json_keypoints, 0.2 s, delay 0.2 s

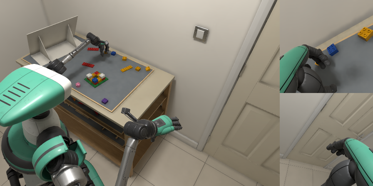R 467 -357 330, 27 0 -96, 96 1 27, 96, tips 15 -12 123, 21 106 124, 4 106 125, -13 107 122, -28 104 102. L 667 576 84, 0 0 -100, -85 -53 0, 43, tips 15 -18 124, 24 -76 125, 7 -76 125, -10 -40 66, -21 -39 59. Base. Camera 97 -686 1071, 41 55 -73, 82 -57 2
{"right": {"points": [434.3, -357.1, 445.9, 411.4, -357.6, 314.6, 522.9, -356.1, 346.4], "thumb": [15.0, -12.0, 123.1], "index": [21.1, 105.6, 124.2], "middle": [4.0, 106.3, 125.3], "ring": [-12.5, 106.7, 121.6], "little": [-28.1, 104.4, 102.2]}, "left": {"points": [666.5, 575.5, 203.7, 639.8, 559.5, 83.6, 693.5, 592.6, 83.8], "thumb": [14.9, -17.8, 124.2], "index": [23.5, -75.9, 125.4], "middle": [6.8, -75.8, 124.8], "ring": [-9.7, -40.3, 65.7], "little": [-21.4, -38.9, 59.3]}, "base": [0.0, 0.0, 0.000]}

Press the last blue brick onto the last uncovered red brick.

{"right": {"points": [436.6, -356.1, 445.3, 413.5, -356.8, 314.1, 525.1, -355.2, 345.6]}, "left": {"points": [668.2, 576.2, 202.3, 641.3, 560.1, 82.2, 695.1, 593.3, 82.3], "thumb": [14.6, -17.9, 124.2], "ring": [-9.8, -40.5, 65.8], "little": [-21.2, -38.9, 59.5]}, "base": [44.1, 16.2, 0.000]}
